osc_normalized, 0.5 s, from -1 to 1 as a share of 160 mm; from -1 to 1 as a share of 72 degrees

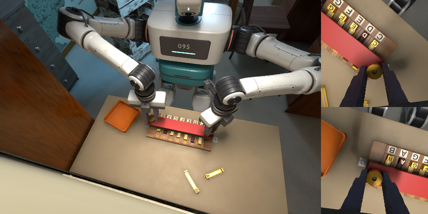R 410 -82 96, 0 0 -100, -13 99 0, 30. L 411 165 96, 1 0 -100, -73 68 -1, 30. Base. Camera 704 79 715, -49 -19 -85, -25 97 -7

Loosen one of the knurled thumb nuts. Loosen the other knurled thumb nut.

[0.001, 0.001, 0.002, 0.000, 0.000, 0.825, 0.99, 0.001, -0.002, 0.002, 0.000, 0.000, 0.826, 0.99, 0.000, 0.000, 0.000]
